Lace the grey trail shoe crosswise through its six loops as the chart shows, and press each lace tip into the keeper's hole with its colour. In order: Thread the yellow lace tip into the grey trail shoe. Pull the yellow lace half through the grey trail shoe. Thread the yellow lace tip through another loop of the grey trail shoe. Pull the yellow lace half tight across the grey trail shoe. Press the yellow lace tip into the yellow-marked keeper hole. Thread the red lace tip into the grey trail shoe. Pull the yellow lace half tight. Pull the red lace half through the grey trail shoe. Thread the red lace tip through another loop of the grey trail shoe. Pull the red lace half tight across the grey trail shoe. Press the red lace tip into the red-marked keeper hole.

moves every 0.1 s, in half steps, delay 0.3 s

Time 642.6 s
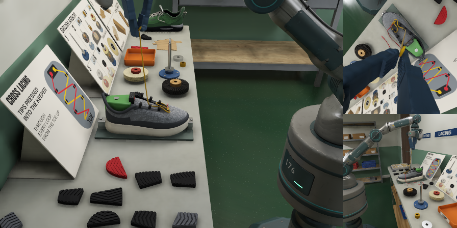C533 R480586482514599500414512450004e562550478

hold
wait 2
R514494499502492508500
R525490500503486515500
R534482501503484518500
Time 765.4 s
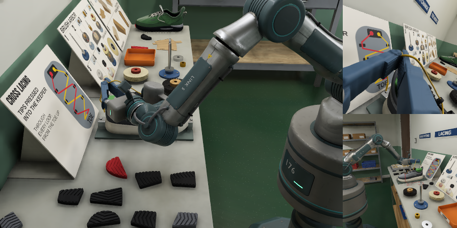C533 R457618470437493577578500563000e562556445

hold
hold
hold
hold
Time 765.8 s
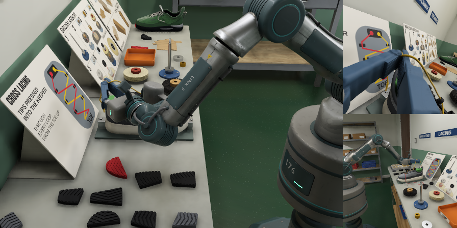C533 R457618471437493577578500563000e562557445

hold
hold
hold
hold
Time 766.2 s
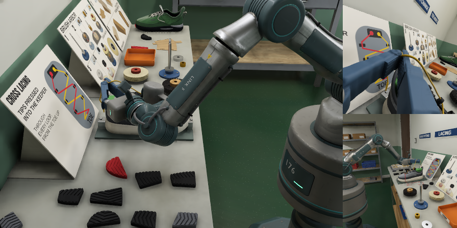C533 R457618471437493577578500563000e562557445

hold
hold
hold
hold
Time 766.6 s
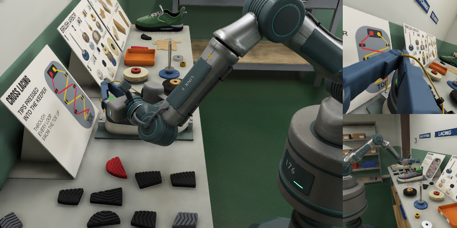C533 R457618471437493577578500563000e562557445

hold
hold
hold
hold
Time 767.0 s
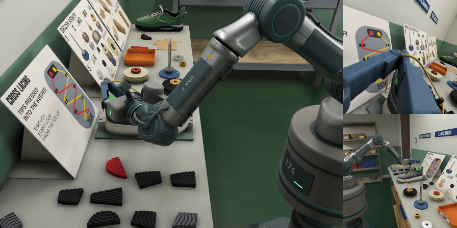C533 R457618471437493577578500563000e562557445

hold
hold
hold
hold
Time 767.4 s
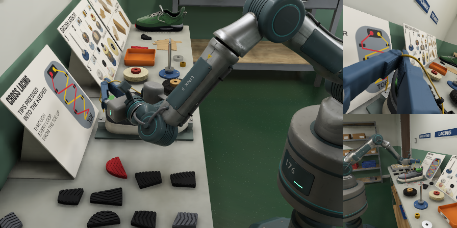C533 R457618471437493577578500563000e562557445

hold
hold
hold
hold
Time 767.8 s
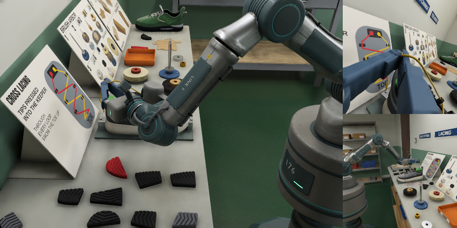C533 R457618471437493577578500563000e562557445

hold
hold
hold
hold
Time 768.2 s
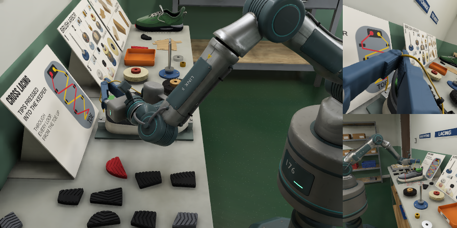C533 R457618471437493577578500563000e562557445

hold
hold
hold
hold
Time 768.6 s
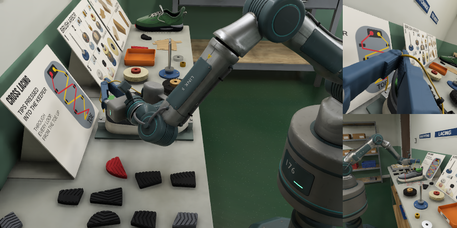C533 R457618471437493577578500563000e562557445

hold
hold
hold
R501496498500500500514
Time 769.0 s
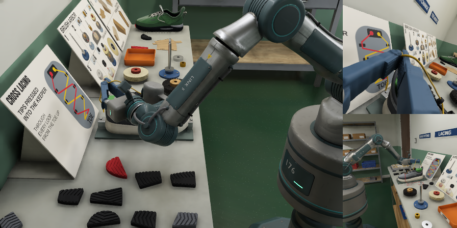C533 R457618471437493577578500563000e562557445

R500494497500500500510
R497492495
R494492492
R489492488498498499500
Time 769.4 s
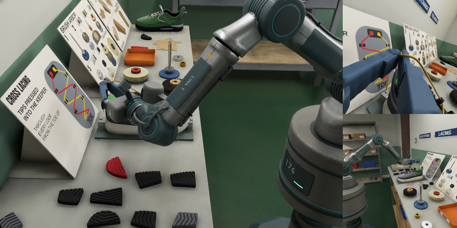C533 R456618470437493577578500563008e562557445

R487492487
R487492487497496500500
R486492486
R486490486500496500500
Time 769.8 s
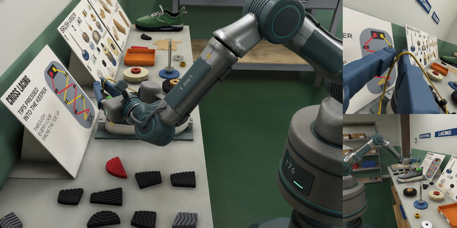C533 R454616468436494577577500564010e562557444

R487492485
R486492486499498499500
R486492483499498499500
R486490483499496499500
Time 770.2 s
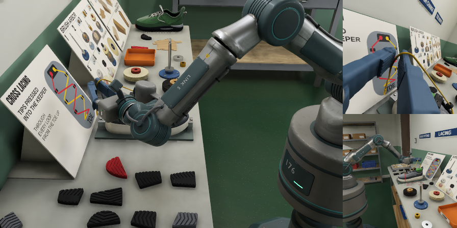C533 R451615465435494576576500565010e562558443

R488492486
R493492493
hold
hold
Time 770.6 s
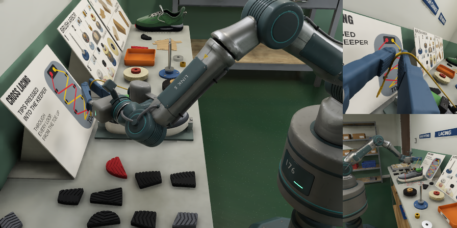C533 R447614462433496574575500567010e561559442

hold
hold
hold
hold
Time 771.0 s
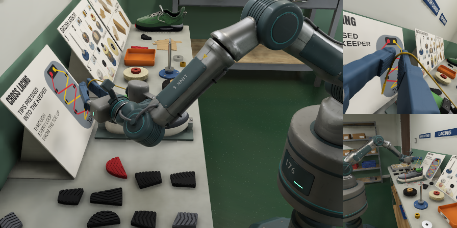C533 R446614461433496574574500567010e561560442

hold
hold
hold
hold
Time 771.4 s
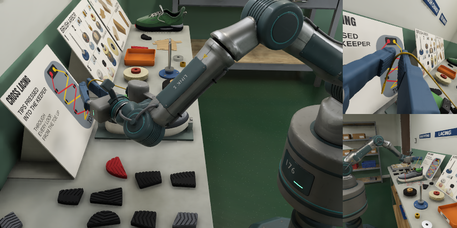C533 R446614461433496574574500567010e561560442

hold
hold
hold
hold
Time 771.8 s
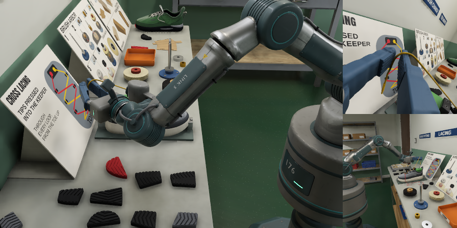C533 R446614461433496574574500567010e561560442

hold
hold
hold
hold
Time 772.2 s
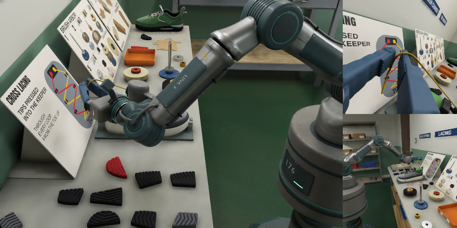C533 R446614461433496574574500567010e561560442

hold
hold
hold
hold
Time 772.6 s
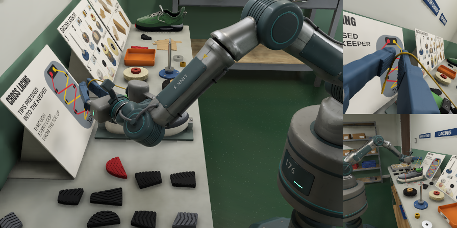C533 R446614461433496574574500567010e561560442

hold
R497492497503502503510
R493488496506504506500
R490488493509506508500
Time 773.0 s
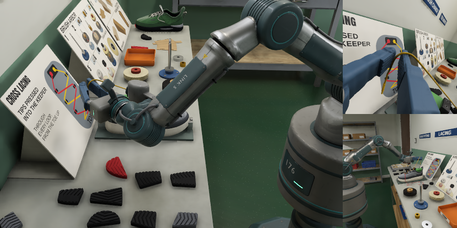C533 R446614461433496574574500567010e561560442

R491486495509506508500
R491486495509506508500
R494484495509506508500
R492488493510504506500
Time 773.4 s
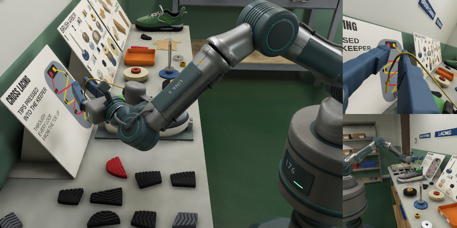C533 R444612460436490576577500564020e559563441

R492488494509504508500
R497490498
R500494500503502502500
hold
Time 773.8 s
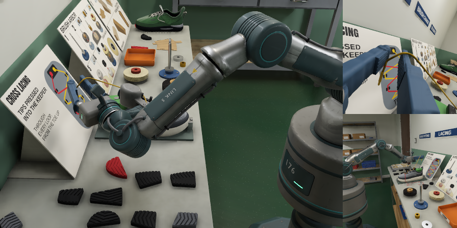C533 R442610458440482578579500561020e556569439

hold
hold
hold
hold
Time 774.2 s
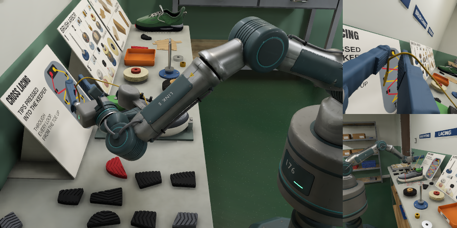C533 R442609458441479578580500560020e555572439

hold
hold
hold
hold
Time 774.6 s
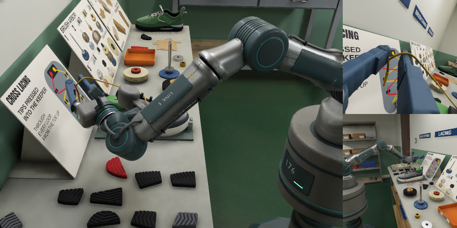C533 R442609458441479578580500560020e555572439

hold
hold
hold
hold
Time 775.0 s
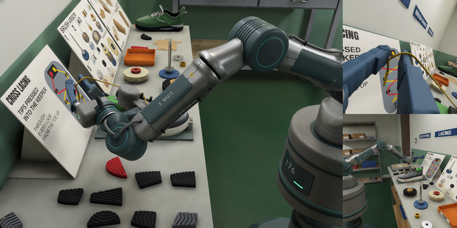C533 R442609458441479578580500560020e555572439

hold
hold
hold
hold
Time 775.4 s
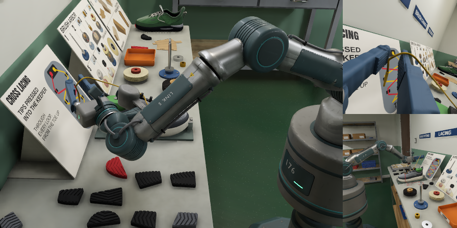C533 R442609458441479578580500560020e555572439

hold
hold
hold
hold
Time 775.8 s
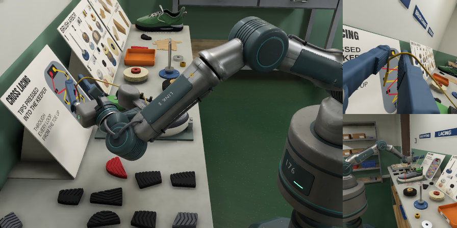C533 R442609458441479578580500560020e555572439

hold
hold
hold
hold
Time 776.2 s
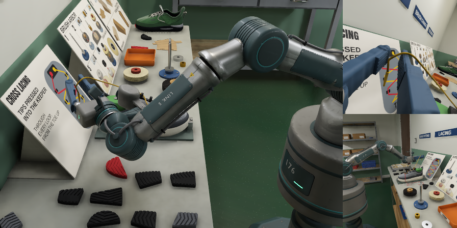C533 R442609458441479578580500560020e555572439

hold
hold
hold
hold
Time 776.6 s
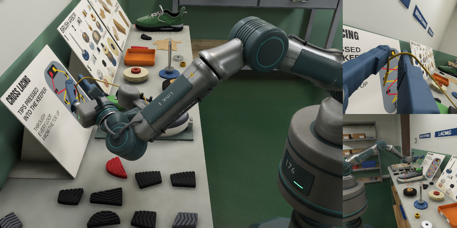C533 R442609458441479578580500560020e555572439

hold
hold
hold
hold
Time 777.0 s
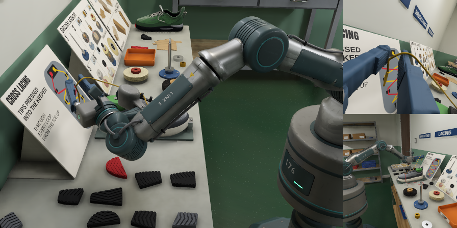C533 R442609458441479578580500560020e555572439

hold
hold
hold
hold
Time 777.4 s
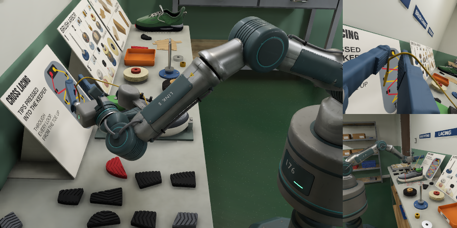C533 R442609458441479578580500560020e555572439

hold
hold
hold
hold
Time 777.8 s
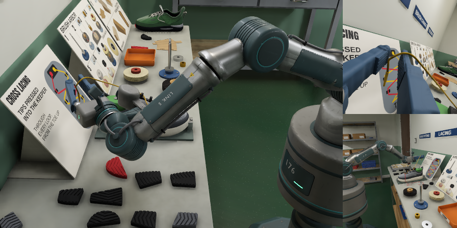C533 R442609458441479578580500560020e555572439

hold
hold
hold
hold
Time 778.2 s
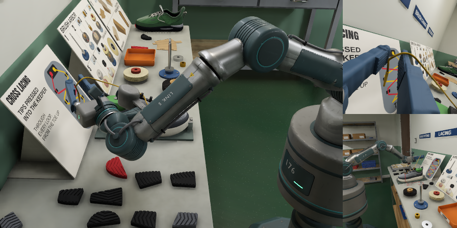C533 R442609458441479578580500560020e555572439

hold
hold
hold
hold
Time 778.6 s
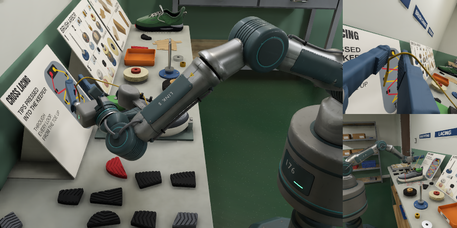C533 R442609458441479578580500560020e555572439

hold
hold
hold
hold
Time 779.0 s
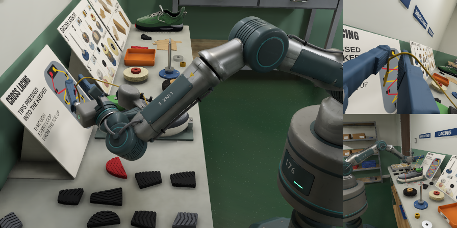C533 R442609458441479578580500560020e555572439

hold
hold
hold
hold
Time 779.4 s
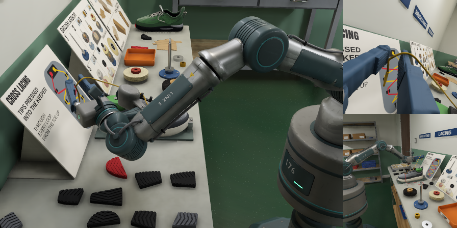C533 R442609458441479578580500560020e555572439

hold
hold
hold
hold
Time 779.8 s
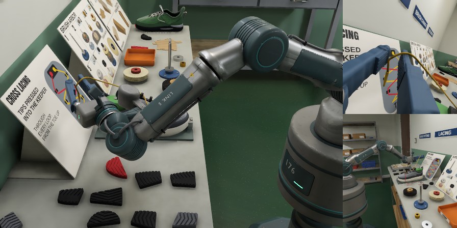C533 R442609458441479578580500560020e555572439

hold
hold
hold
hold
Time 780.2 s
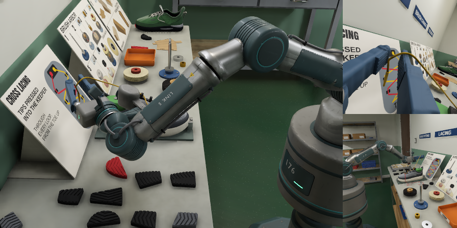C533 R442609458441479578580500560020e555572439

hold
hold
hold
hold
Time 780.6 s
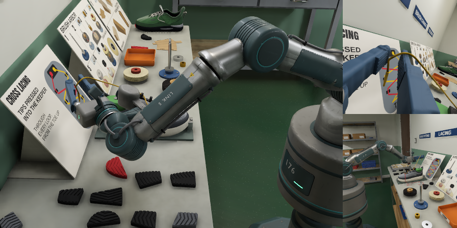C533 R442609458441479578580500560020e555572439

R501500498492492494500
R502504494484486488500
R503502492481486485500
R501506493480486483500
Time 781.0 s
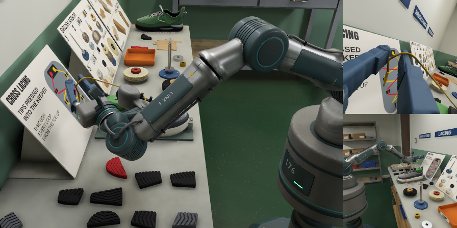C533 R442609458441480578580500561020e555572439

R500504494481484482500
R503502494483484483500
R506502496498486476500
R503502494483486480500
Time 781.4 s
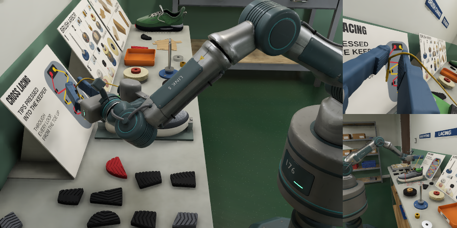C533 R441611456431497572572500569020e560562440

R503500494483484481500
R503498495483486483500
R502500496490492488500
R502500499
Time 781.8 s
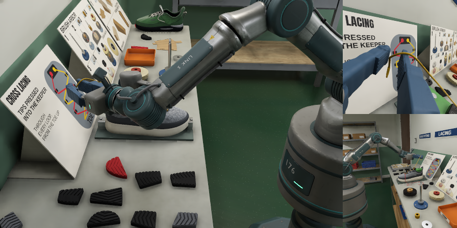C533 R442612455424515563564499577020e565553444

hold
hold
hold
hold
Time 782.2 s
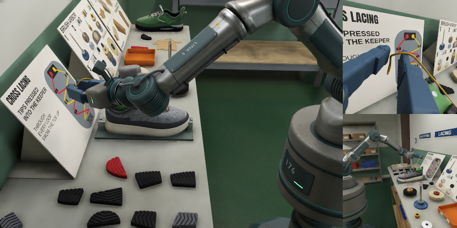C533 R442612454422524558560500580020e569548446

hold
hold
hold
hold
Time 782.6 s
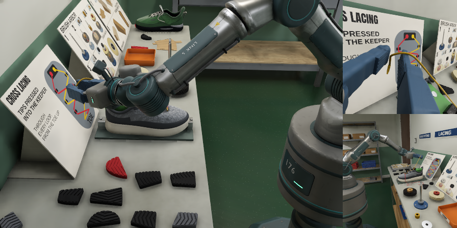C533 R442612454423524558560500580020e569548446

hold
hold
hold
hold
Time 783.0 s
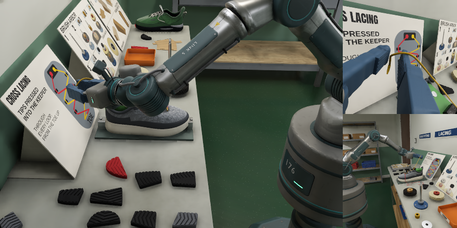C533 R442612454423524558560500580020e569548446

hold
hold
hold
hold
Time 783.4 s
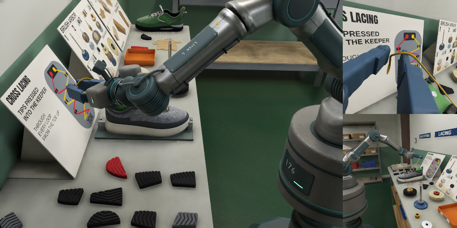C533 R442612454423524558560500580020e569548446

hold
hold
hold
hold
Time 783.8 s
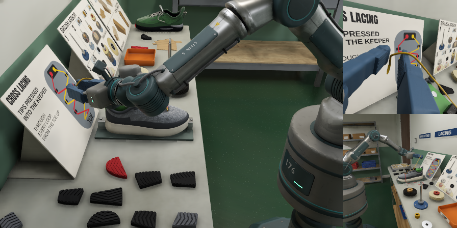C533 R442612454423524558560500580020e569548446

hold
hold
hold
R499494498499498498493
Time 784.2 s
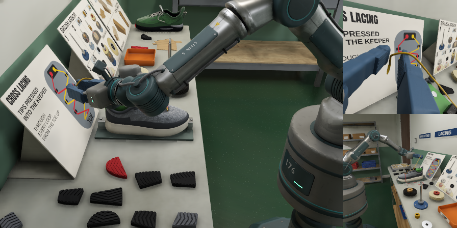C533 R442612454423524558560500580020e569548446

R496492495496496495500
R497490492495494496500
R497492492495494496500
hold
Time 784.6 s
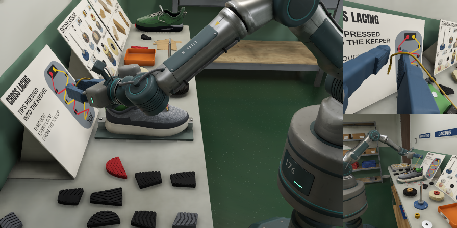C533 R441612454422525557559499581020e569548447

R499498498
R502498499
hold
hold
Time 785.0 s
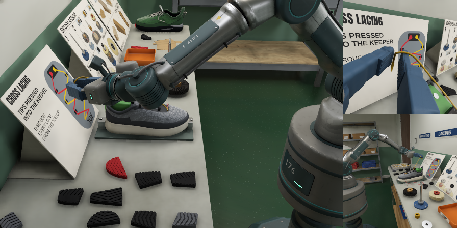C533 R440611453421529554557500582013e570547447

hold
hold
R501496502504506505500
R501494504510510510500
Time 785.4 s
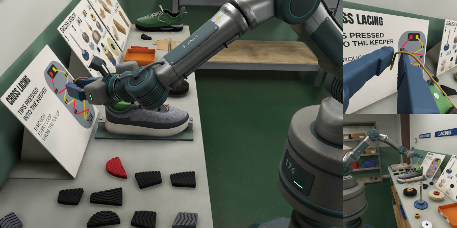C533 R440611453421529554557500582013e570547447

R500496503512510513500
R501494504511510514500
R501494504511512514500
R501494504510510512500
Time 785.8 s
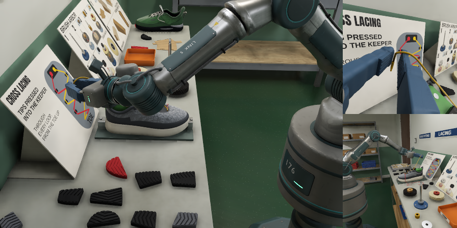C533 R440611453423523559561499580013e568549446

R501496502507506508500
hold
hold
hold
